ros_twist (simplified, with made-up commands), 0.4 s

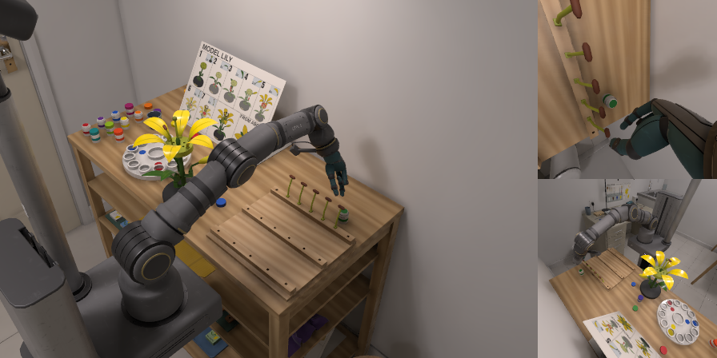R 613 -84 133, -42 -65 -64, 83 1 -56, 6, tips 18 24 104, 18 56 106, 5 28 64. Base. Camera -238 -669 1022, 54 55 -64, 71 -70 0

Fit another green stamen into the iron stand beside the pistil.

twist: {linear: {x: -0.023, y: -0.035, z: -0.045}, angular: {x: 0.00, y: 0.00, z: 0.00}}
gripper: {position: 0.005}
thumb: {thumb_x: 0.000, thumb_y: 0.000, thumb_z: 0.000}
index: {index_x: 0.000, index_y: 0.000, index_z: 0.000}
middle: {middle_x: 0.000, middle_y: 0.000, middle_z: 0.000}
cmd_vel: {linear: {x: 0.000, y: 0.000}, angular: {z: 0.000}}
